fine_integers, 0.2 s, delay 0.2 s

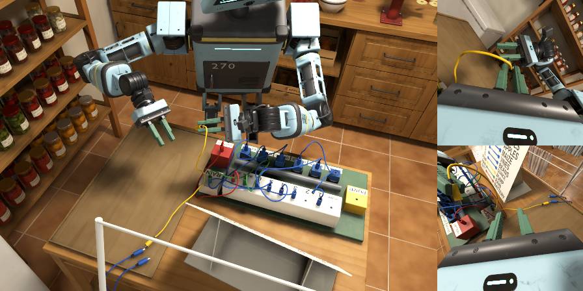R 541 -235 219, 66 51 -55, 67 -73 13, 31. L 521 -123 257, -2 -99 -17, -79 -9 61, 13. Base. Camera 1310 -75 1023, -68 0 -73, 0 100 1
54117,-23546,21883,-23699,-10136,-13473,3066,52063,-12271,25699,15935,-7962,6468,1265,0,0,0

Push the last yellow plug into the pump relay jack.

63984,-26127,18583,-27114,-10883,-12688,3066,52050,-12212,25658,15944,-7958,6460,0,-3,-5,-4
